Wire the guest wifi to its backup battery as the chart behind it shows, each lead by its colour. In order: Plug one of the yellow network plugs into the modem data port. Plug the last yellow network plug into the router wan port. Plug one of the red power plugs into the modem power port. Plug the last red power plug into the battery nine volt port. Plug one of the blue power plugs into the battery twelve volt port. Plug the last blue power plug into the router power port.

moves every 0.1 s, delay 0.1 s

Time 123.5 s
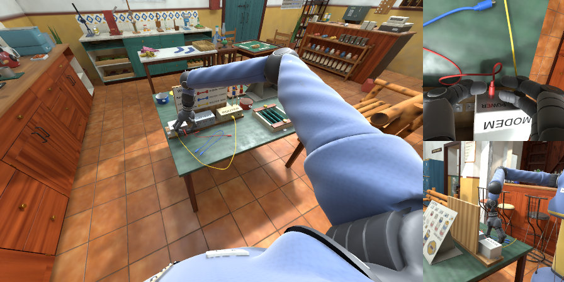C546 R454658427480597491413478456023t500476659i515522660m485522660e565540385

R515475490498509498500
R523484493498516497500
R530492498497522495500e524499497
R534498501496526495500e521503497
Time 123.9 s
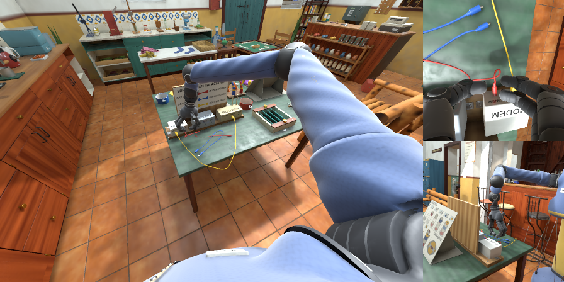C546 R462649424481598492406480473023t500476659i515522660m485523660e574537384

R535501503497528495500e524506496
R535501503497529495500
R536500502497529495500e521506496
R535499503498529495500e519491495
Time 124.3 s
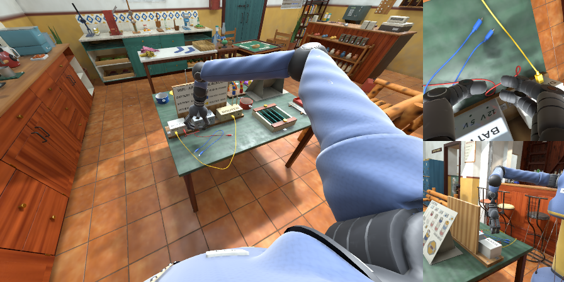C546 R478649425485599494402486516023t500476659i515522660m485523660e586538381

R534501502498528495500e516491495
R534502502498528495500e521500494
R534500504499528496500e519496494
R536502503499528496500e519490493
